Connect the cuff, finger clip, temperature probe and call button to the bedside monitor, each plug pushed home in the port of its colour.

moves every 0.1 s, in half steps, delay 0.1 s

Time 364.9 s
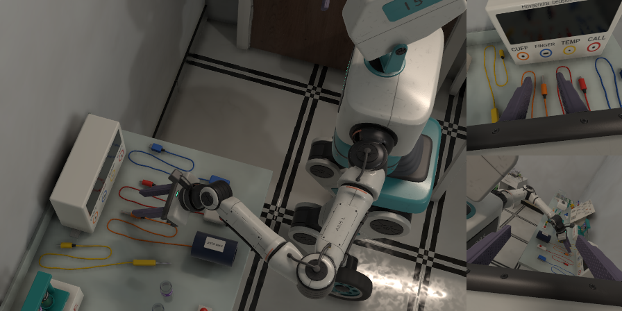C562 R549830530482533407404474509128e571879617 L452925439426564520526500597048e557876376

L485562495
L490548498
L497530500
L500514500
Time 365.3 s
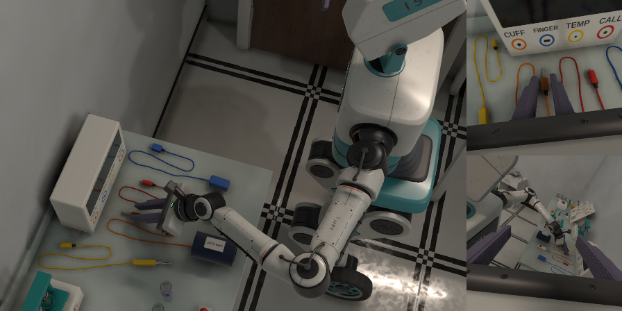C562 R549830530482533407404474509128e571879617 L449937439426564520526500596024e555879377

hold
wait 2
L500500500500500500476
hold
hold
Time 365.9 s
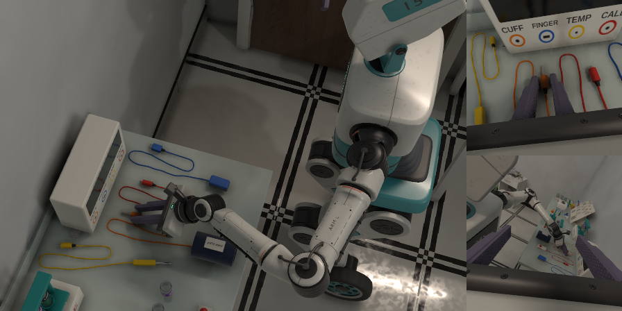C562 R549830530482533407404474509128e571879617 L449939439426564520526500596024e554879377

hold
hold
hold
L489492499
L467478500e480492510
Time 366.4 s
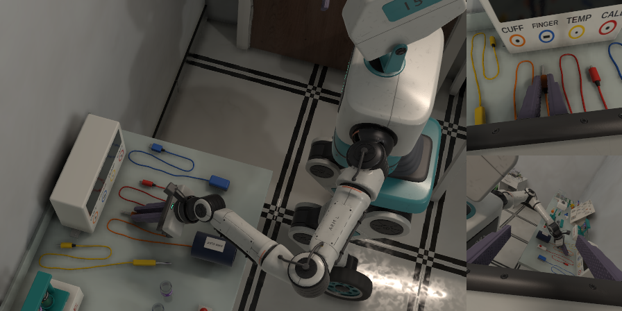C562 R549830530482533407404474509128e571879617 L448939439426564520526500596013e554879377

L455468486
L455464459500502500500
L462472451500504500500
L467482463
